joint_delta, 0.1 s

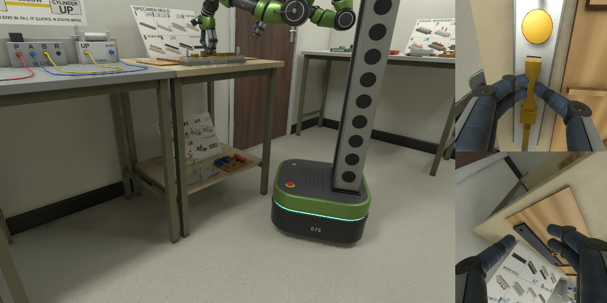R joints -10 -20 135 -46 -73 -105, 456 -250 992, 49 -4 -87, -43 85 -29, 45, tips 0 -31 146, 12 30 147, -12 31 147. L joints -1 12 98 20 -79 149, 579 177 914, -6 2 -100, 83 -56 -6, 5, tips 0 11 145, 12 -11 146, -12 -11 146. Torso joints 679. Base. Camera 97 1440 974, 27 -88 -39, -96 -30 1

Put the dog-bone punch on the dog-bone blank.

R500500500500500500501i500500500m500501500 L501498495504507497495t500483492i500518491m500517492 B500500500
